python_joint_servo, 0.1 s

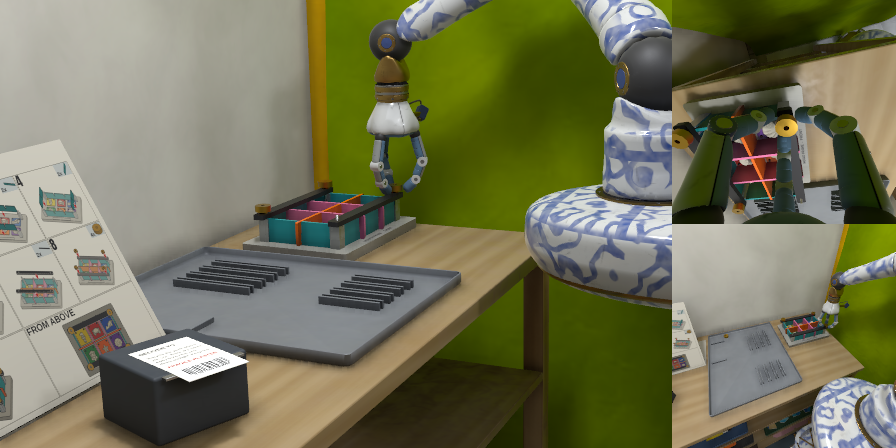R joints 53 54 51 91 -48 60 -125, 541 -182 883, 0 0 -100, -75 67 0, 29, tips 0 -21 147, 20 12 147, -20 12 147. Torso joints 537. Base. Camera -255 1605 1286, 44 -87 -24, -89 -45 -4
arm.servo_j([0.924, 0.946, 0.898, 1.581, -0.838, 1.040, -2.188])
arm.gripper.move(0.029)
arm.move_thumb(0.000, -0.021, 0.147)
arm.move_index(0.020, 0.012, 0.147)
arm.move_middle(-0.020, 0.012, 0.147)
torso.move(0.537)
base.move(0.000, 0.000, 0.000)

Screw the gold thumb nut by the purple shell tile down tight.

arm.gripper.move(0.022)
arm.move_thumb(0.000, -0.015, 0.146)
arm.move_index(0.015, 0.009, 0.146)
arm.move_middle(-0.020, 0.012, 0.146)
